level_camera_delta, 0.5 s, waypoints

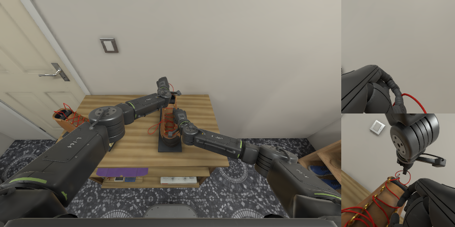R 18 562 445, -24 81 53, -10 -56 82, 7, tips 15 26 90, 15 53 91, 6 37 62, -8 34 56, -18 33 50. L -20 485 642, 19 70 69, 30 63 -72, 0, tips 14 -34 90, 17 -41 91, 5 -38 53, -9 -36 47, -18 -35 43. Base. Head 0 50. Camera 719, 0 77 64, 100 0 0

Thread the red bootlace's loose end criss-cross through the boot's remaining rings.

R534499494492494514501t500499500i500501501m500500500r500500500l500500500 L500500500500500500507t500509501i498487501m500501508r500501505l500501504 B500500500 E500500
